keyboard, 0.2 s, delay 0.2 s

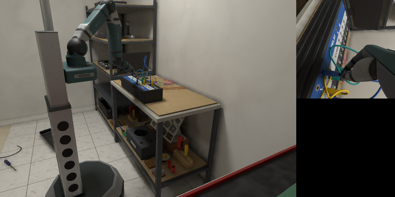R -89 390 1526, 67 75 3, 3 -7 100, 0, tips 12 48 124, 16 59 125, 6 46 68. Base. Camera 1339, 0 35 94, 100 0 0

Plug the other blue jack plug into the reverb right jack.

> a1 f3 middle 0 0 -1
